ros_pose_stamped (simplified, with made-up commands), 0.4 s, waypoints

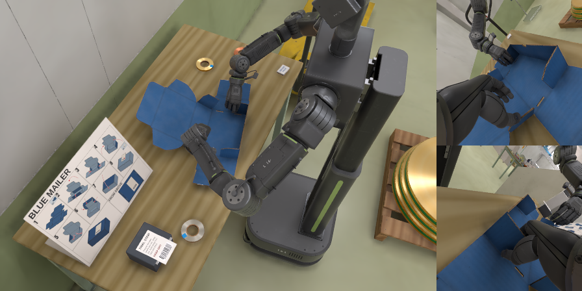R 384 -88 25, 8 8 -99, -24 97 5, 0, tips 13 34 104, 17 44 106, 5 43 104, -10 35 100, -23 40 92. L 439 162 99, 18 -4 -98, 5 100 -4, 29, tips 12 -18 104, 18 -60 105, 3 -61 105, -11 -61 102, -23 -62 92. Base. Camera 114 932 1328, 18 -52 -83, -94 -33 1
right_pose: {position: {x: 0.3837, y: -0.0881, z: 0.0250}, orientation: {x: -0.120, y: 0.991, z: 0.033, w: 0.047}}
right_gripper: {position: 0.0000}
right_thumb: {thumb_x: 0.0134, thumb_y: 0.0342, thumb_z: 0.1040}
right_index: {index_x: 0.0169, index_y: 0.0443, index_z: 0.1060}
right_middle: {middle_x: 0.0053, middle_y: 0.0431, middle_z: 0.1040}
right_ring: {ring_x: -0.0095, ring_y: 0.0350, ring_z: 0.1005}
right_little: {little_x: -0.0234, little_y: 0.0401, little_z: 0.0920}
left_pose: {position: {x: 0.4392, y: 0.1616, z: 0.0995}, orientation: {x: 0.025, y: 0.995, z: -0.020, w: 0.093}}
left_gripper: {position: 0.0295}
left_thumb: {thumb_x: 0.0123, thumb_y: -0.0183, thumb_z: 0.1042}
left_index: {index_x: 0.0176, index_y: -0.0603, index_z: 0.1053}
left_middle: {middle_x: 0.0033, middle_y: -0.0606, middle_z: 0.1050}
left_ring: {ring_x: -0.0109, ring_y: -0.0609, ring_z: 0.1023}
left_little: {little_x: -0.0231, little_y: -0.0620, little_z: 0.0918}
base: {forward: 0.0000, left: 0.0000, turn_left: 0.000}

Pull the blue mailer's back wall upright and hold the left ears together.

right_pose: {position: {x: 0.3833, y: -0.0884, z: 0.0223}, orientation: {x: -0.120, y: 0.991, z: 0.032, w: 0.049}}
right_thumb: {thumb_x: 0.0107, thumb_y: 0.0576, thumb_z: 0.0927}
right_index: {index_x: 0.0157, index_y: 0.0254, index_z: 0.0968}
right_middle: {middle_x: 0.0039, middle_y: 0.0333, middle_z: 0.0981}
right_ring: {ring_x: -0.0092, ring_y: 0.0347, ring_z: 0.1007}
right_little: {little_x: -0.0232, little_y: 0.0405, little_z: 0.0920}
left_pose: {position: {x: 0.4371, y: 0.1786, z: 0.0863}, orientation: {x: 0.024, y: 0.995, z: -0.020, w: 0.092}}
left_gripper: {position: 0.0170}
left_thumb: {thumb_x: 0.0135, thumb_y: -0.0297, thumb_z: 0.1019}
left_index: {index_x: 0.0176, index_y: -0.0538, index_z: 0.1040}
left_middle: {middle_x: 0.0033, middle_y: -0.0575, middle_z: 0.1050}
left_ring: {ring_x: -0.0109, ring_y: -0.0584, ring_z: 0.1023}
left_little: {little_x: -0.0231, little_y: -0.0596, little_z: 0.0918}
base: {forward: -0.0001, left: 0.0002, turn_left: 0.000}
